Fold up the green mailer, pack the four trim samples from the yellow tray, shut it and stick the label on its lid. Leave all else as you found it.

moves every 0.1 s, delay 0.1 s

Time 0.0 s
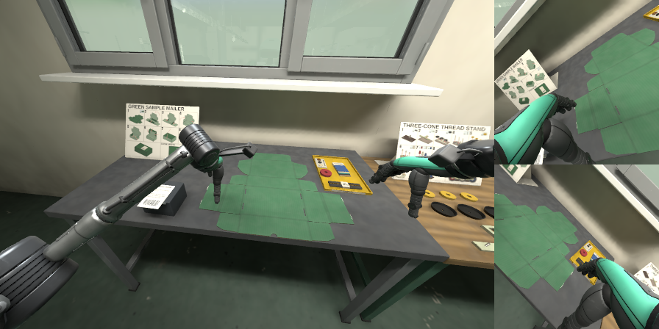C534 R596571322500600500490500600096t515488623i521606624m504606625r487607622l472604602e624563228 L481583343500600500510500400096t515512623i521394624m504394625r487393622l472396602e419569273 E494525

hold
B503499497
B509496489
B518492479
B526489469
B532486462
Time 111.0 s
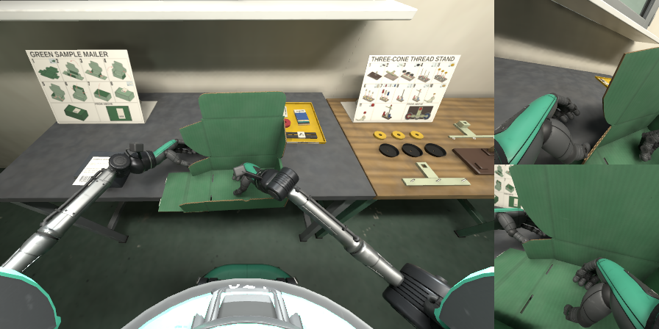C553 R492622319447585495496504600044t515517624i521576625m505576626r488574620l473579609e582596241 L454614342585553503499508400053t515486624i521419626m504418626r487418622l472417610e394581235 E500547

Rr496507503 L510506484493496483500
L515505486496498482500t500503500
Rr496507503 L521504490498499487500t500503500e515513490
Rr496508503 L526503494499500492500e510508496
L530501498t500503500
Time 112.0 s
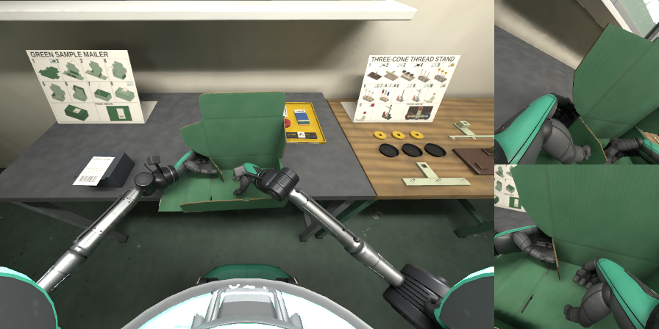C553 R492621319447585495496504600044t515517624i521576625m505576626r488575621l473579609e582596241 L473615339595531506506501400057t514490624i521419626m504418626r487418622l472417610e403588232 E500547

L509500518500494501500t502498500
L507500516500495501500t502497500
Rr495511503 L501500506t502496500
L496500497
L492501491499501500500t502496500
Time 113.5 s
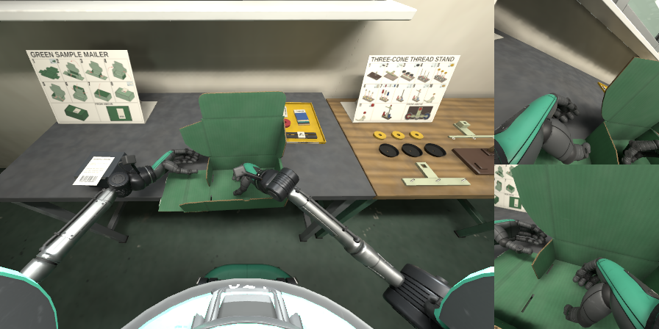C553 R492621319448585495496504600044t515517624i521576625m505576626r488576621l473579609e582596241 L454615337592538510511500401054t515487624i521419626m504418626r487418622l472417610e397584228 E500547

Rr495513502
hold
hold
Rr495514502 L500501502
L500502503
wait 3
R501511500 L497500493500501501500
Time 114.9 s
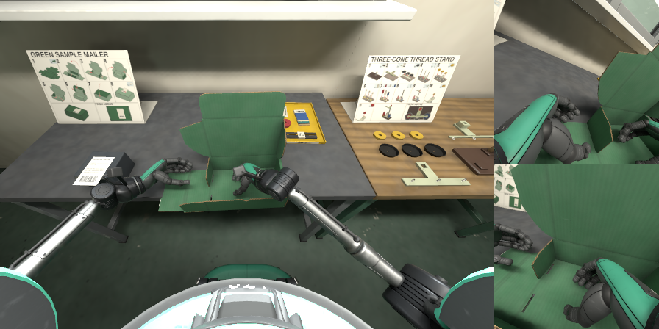C553 R492621319448585494496504600044t515517624i521576625m505576626r487577621l473579609e582596241 L449615324590542508508501400054t515487624i521419626m504418626r487418622l472417610e392579218 E500547

L482499451500504505500
L484500451500504505500
Rr496514502 L491500450500503503500
L499502449500502502500e516484454
L507503448e521484455
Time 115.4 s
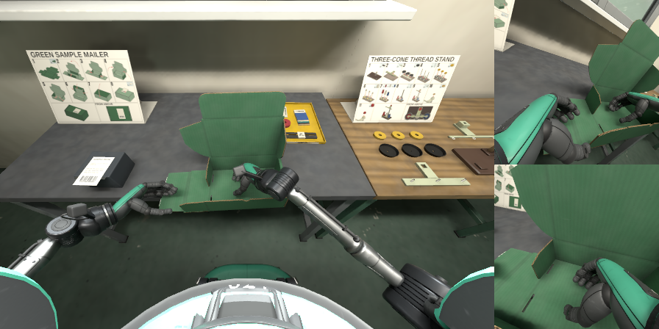C553 R492621319447585494496505600044t515517624i521576625m505576626r487577621l473579609e582596241 L442614299587550505504503400054t515487624i521419626m504418626r487418622l472417610e393569196 E500547

L513504451e524485460
Rr497514502 L521503465500501498500
L528502481500501497500
L527502494500501497500
L521501502499500497500
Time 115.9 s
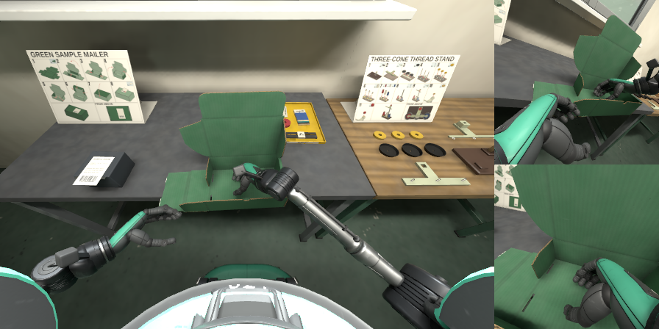C553 R492621319448585494496505600044t515517624i521576625m505576626r488577622l473579609e582596241 L451615281587549504503504400054t515487624i521419626m504418626r487418622l472417610e402563178 E500547

L510500514500500497500
L502500525500500496500
L500500531500500494500
Rr496514502 L503501532500500492500e493520527
L509501529500500491500e498521526
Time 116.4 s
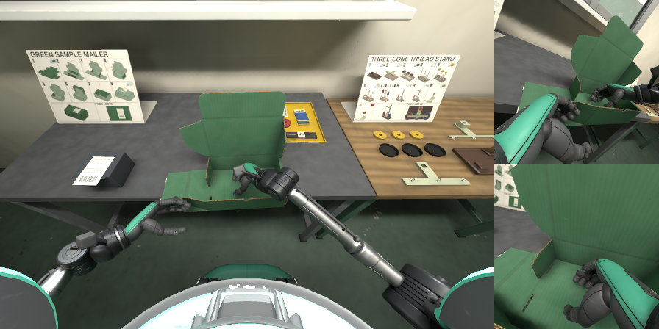C553 R492621318448585494497505600044t515517624i521576625m505576626r488577622l473579609e582596241 L456615290591542504503503400053t515487624i521419626m504419625r487418622l472417610e401569184 E500547

L515502526500500491500
L521502520500500494500
L526501515500500497500
L529501508
Rr496514502 L529500503i500498499
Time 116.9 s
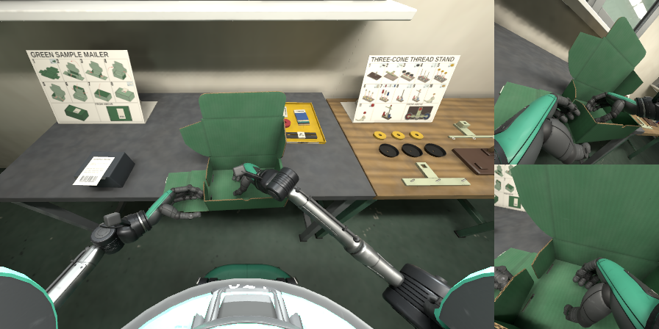C553 R492621319448585494497505600044t515517624i521576625m505576626r488577622l473579609e582596241 L465615300595531503503503400053t515487624i521420626m504419625r487418622l472417610e402579195 E500547

L524500498500501500500
L518500494500503500500
L513500492500505500500
L512500490500506500500
L510501490500505500500i500501501
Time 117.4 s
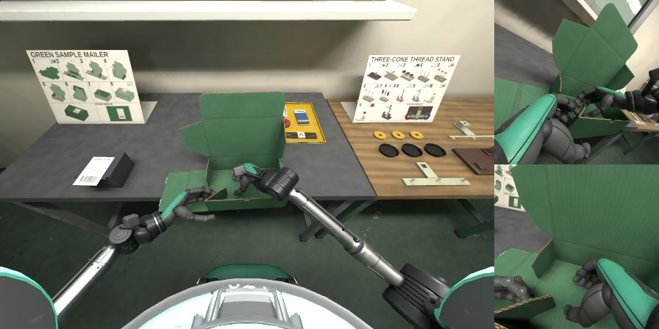C553 R492621319448585494497505600044t515517624i521576625m505576626r488577622l473579609e582596241 L475615297595531499498504400054t515487624i521417625m504419625r487418622l472417610e403580197 E500547

L509501490499505500500
L506501494
L502500498
Li499502500
Rr496514502
Li500503500
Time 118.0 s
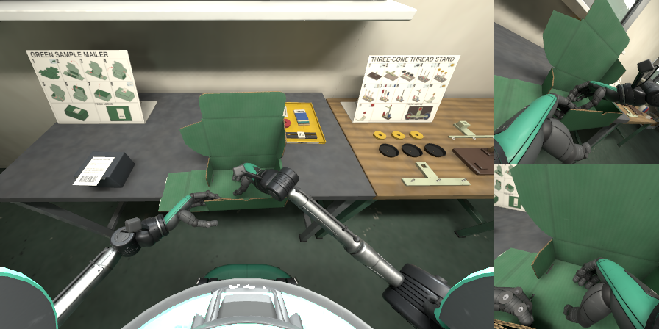C553 R492621318448585494497505600044t515517624i521576625m505576626r488577622l473579609e582596241 L478615293595531494493503400055t515487624i520417626m504418626r487418622l472417610e402580196 E500547

L497501504t500507500i500497500m501495500r500494500l500494499
L491501508500499499500t500512500i500489500m501487499r500488500l501492499
L484501510501498499500t500516500i500484499m500483499r500484500l500486496
L480501506500497500500t500517499i500478497m500483500r500483500l500486494e499497497
L478501501500496500500t500514498i500482496m500487500r500490500l499488494e498493491
L477500497500493500500i500493498m500493500r500493500e503492483
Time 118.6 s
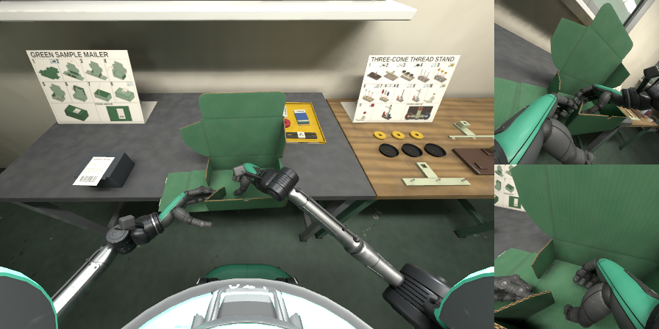C553 R492621319448585494497505600044t515517624i521576625m505576626r488577622l473579609e582596241 L473615295595531497495504400089t515504624i521399625m504401625r487401622l472402606e402580196 E500547

L475500498504492501500i500502501r500496500
L472499503510493502500
L470499508515494503500i501500500
L469499511517494503500
L468499511517494503500
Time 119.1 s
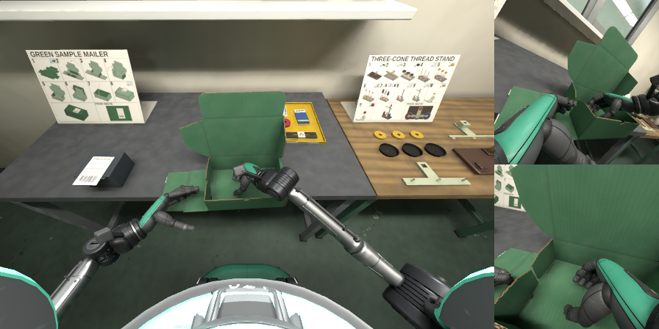C553 R492621318448585494497505600044t515517624i521576625m505576626r488577622l473579609e582596241 L459615296594532511506516401096t515512623i521394624m504394625r487393622l472397603e409580188 E500547

L468499510517494503500
L469500509517494503500
L472501508517493504500
L476504505517493504500
L481508500517493504500e521511507
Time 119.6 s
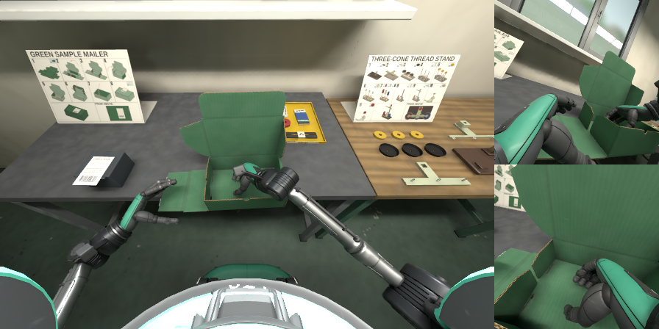C553 R492621318448585494497505600044t515517624i521576625m505576626r488577622l473579609e582596241 L442614301589531534516548414096t515512623i521395624m504394625r487393622l472397603e424589190 E500547

Rr496513501 L484512497517493504500
L486513496517493505500
L487513496516493505500
Rr496513502 L487513496516493504500
L489510503514494504500
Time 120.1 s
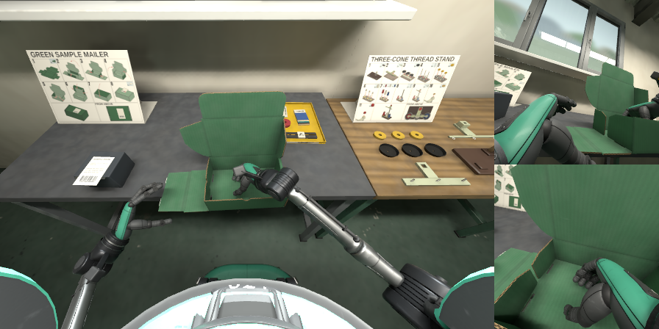C553 R492621318448585494497505600044t515517624i521576625m505576626r487577621l473579609e582596241 L435619300582526551520570432096t515512623i521395624m504394625r487393622l472397603e432593193 E500547

L493506516509496503500
L498502525504498501500
L501500526501500500500
L501499518
L501499509
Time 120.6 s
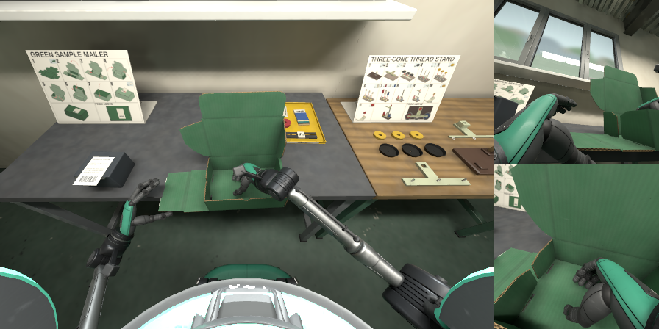C553 R492621318448585494497505600044t515517624i521576625m505576626r487577621l473579609e582596241 L432621307578520559522580444096t515512623i521395624m504394625r487393622l472397603e435597203 E500547

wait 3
L500501502
hold
hold
Rr496513503 Lt499499500
hold
Lt500498500
Rr496513502 Lt500498500
Lt500497501
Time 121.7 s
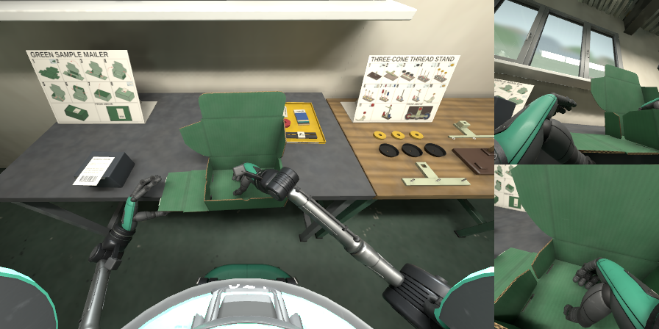C553 R492621319448585494497505600044t515517624i521576625m505576626r488577622l473579609e582596241 L432621309578520559521580444096t515511623i521395624m504394625r487393622l472397603e435598204 E500547

Lt500497501
Lt500499501
Lt500501500
Rr496513501 Lt501500500
Lt500499500
hold
Lt500498500
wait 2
Lt499503500
Lt499504500
hold
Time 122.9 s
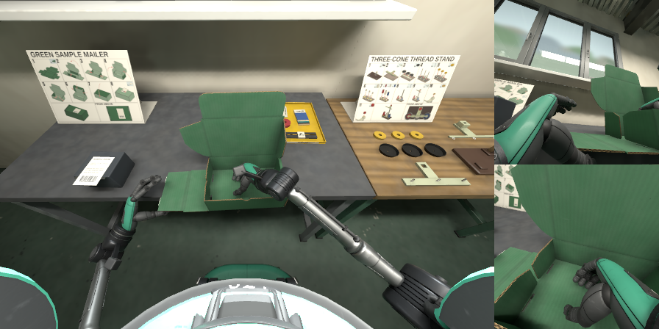C553 R492621319448585494497505600044t515517624i521576625m505576626r487577621l473579609e582596241 L432621309578520559521580444096t516509623i521395624m504394625r487393622l472397603e435598204 E500547

Lt500501500
hold
L500499502
L501491503e498498494
L502481504500499500500e499497491
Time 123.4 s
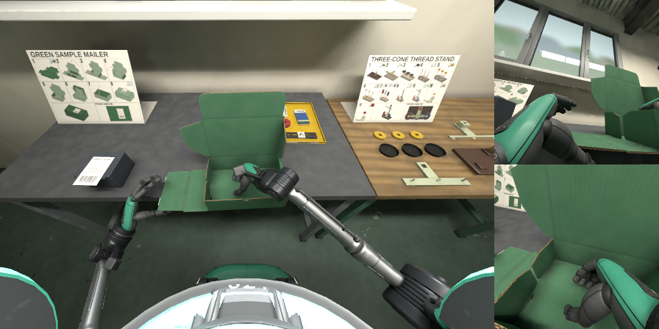C553 R492621319448585494497505600044t515517624i521576625m505576626r487577621l473579609e582596241 L432621309578520559521580444096t515513623i521395624m504394625r487393622l472397603e434598204 E500547

L502476509497499498500
L500476517494500495500
L498481524491502492500
L496485529489503489500
L498489529487504488500
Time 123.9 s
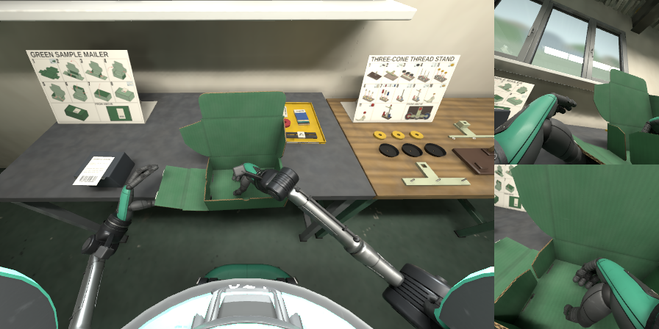C553 R492621319447585494497505600044t515517624i521576625m505576626r487577621l473579609e582596241 L433611314580520557525575438096t515513623i521395624m504394625r487393622l472397603e432597202 E500547

L500492526486504488500
L503494522485505488500t500499500
L504495520485505488500e477495508
L504496519485505488500t501497501e476494509
Rr496512502 L504496519485505488500
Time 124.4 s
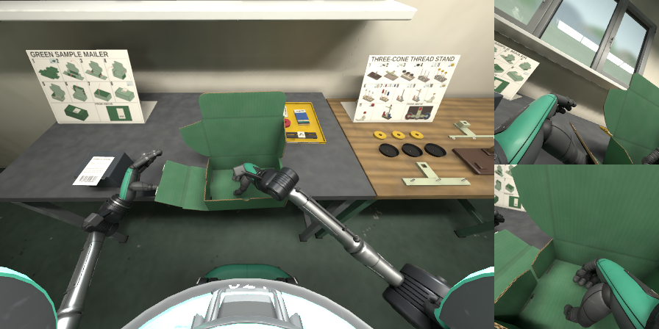C553 R492621318448585494497505600044t515517624i521576625m505576626r487577621l473579609e582596241 L434606326588515545533551421096t514514622i521395624m504394625r487393622l472397603e422596208 E500547

L505496519485505488500
L507496518485505489500t502497501
L511496516485506491500t502497501
L514497513485508492500t502497501
L517497511484509493500
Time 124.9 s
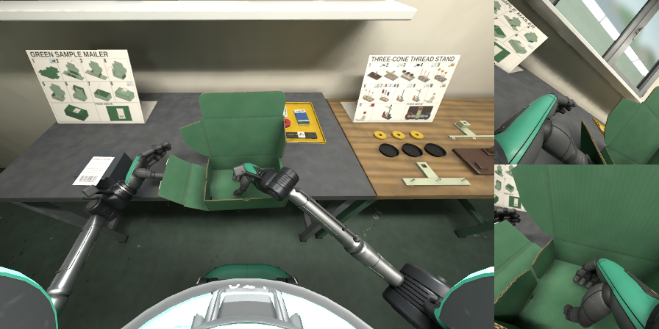C553 R492621319448585494497505600044t515517624i521576625m505576626r487577621l473579609e582596241 L437604333594507533531523408096t514512623i521395624m504394625r487393622l472397603e411592215 E500547

L517498511484508493500
L518497510484508493500t502498500
L518497510484508493500t502498500e476483520
L522496509485508495500t502498500
L526496508487508497500
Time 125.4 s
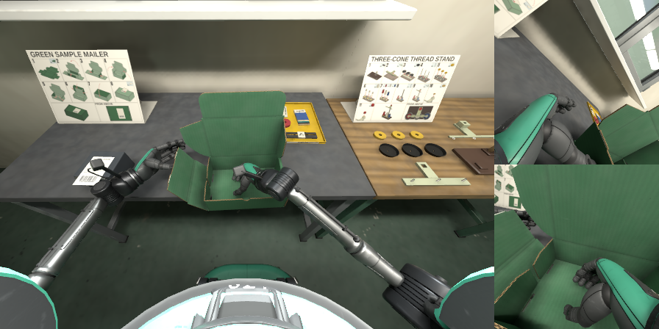C553 R492621319448585494497505600044t515517624i521576625m505576626r487577621l473579609e582596241 L447601338599501516516491402096t515511623i521395624m504394625r487393622l472397603e397584225 E500547

L530496505489508499500t502498500
L532496503491506499500t501498500
L532499500493504500500
L533503498494502500500t500498501
L531507497497503500500
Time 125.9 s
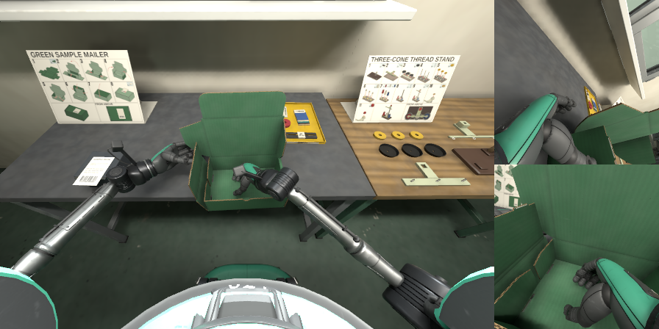C553 R492621319448585494497505600044t515517624i521576625m505576626r487577621l473579609e582596241 L461600338600500505505476403096t517508623i521395624m504394625r487393622l472397603e394581232 E500547

L530511495500505500500
Rr497512503 L526515493506503502500
L522517491510498503500t498500500
L515517493512496505500t496500499
Rr497513502 L508514497510496507500t494501499
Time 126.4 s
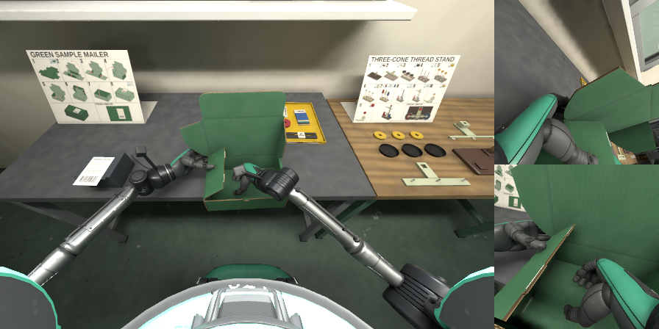C553 R492621319448585494497505600044t515517624i521576625m505576626r487576622l473579609e582596241 L474605335600501501501479402096t520507624i521395624m504394625r487393622l472397603e400586232 E500547

L503510500507498506500t493501499e505504496
Lt493501500
Lt492501500
Rr496513501 Lt492500500
L500503501
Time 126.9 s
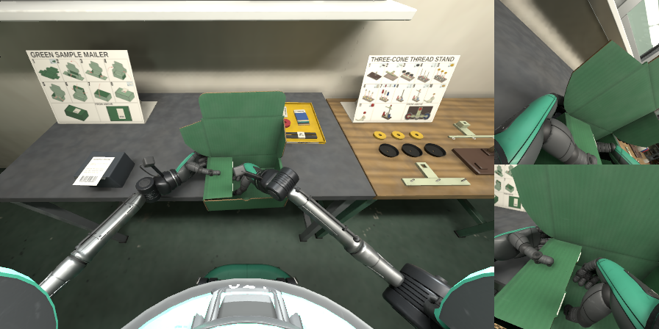C553 R492621319448585494497504600044t515517624i521576625m505576626r488577622l473579609e582596241 L476608334600507505505489401096t519507624i521395624m504394625r487393622l472397603e402588230 E500547

Rr496513501 Lt492499499
Lt492500499
hold
hold
hold
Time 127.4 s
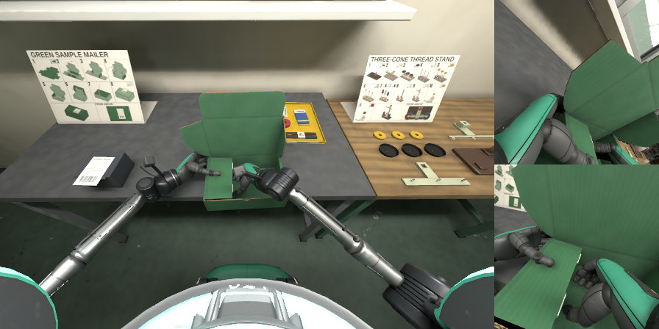C553 R492621319448585494497505600044t515517624i521576625m505576626r488577621l473579609e582596241 L477608334600507505506489401096t516507623i521395624m504394625r487393622l472397603e402588230 E500547

hold
hold
hold
hold
hold
hold
Rr496512502
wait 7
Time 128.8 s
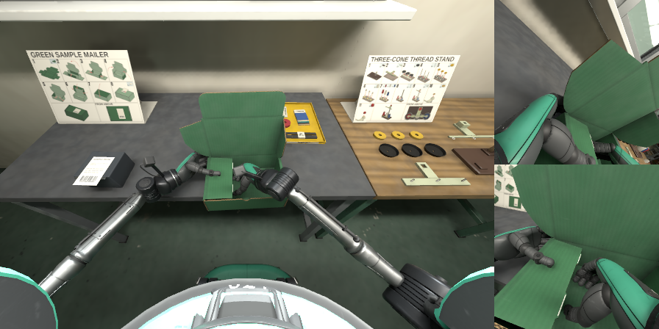C553 R492621319448585494497505600044t515517624i521576625m505576626r488577621l473579609e582596241 L477608334600508505506489401096t516507623i521395624m504394625r487393622l472397603e402588230 E500547

Lt494500499
hold
hold
hold
Lt495501500
hold
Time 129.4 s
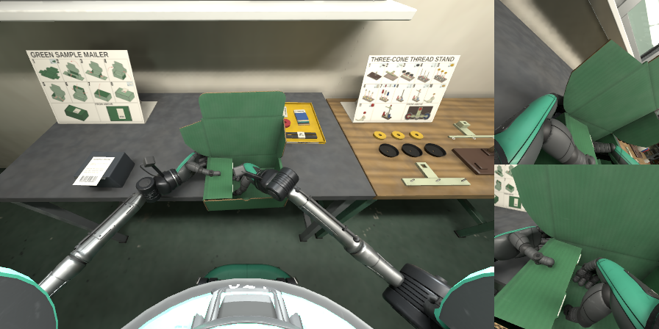C553 R492621319447585494497505600044t515517624i521576625m505576626r488577621l473579609e582596241 L477608334600508505506489401096t516507623i521395624m504394625r487393622l472397603e402588230 E500547

R501509500
R501503500
R502495500
R509483500497500499500 Lt494499499
R516472499497499497500 Lt494499499
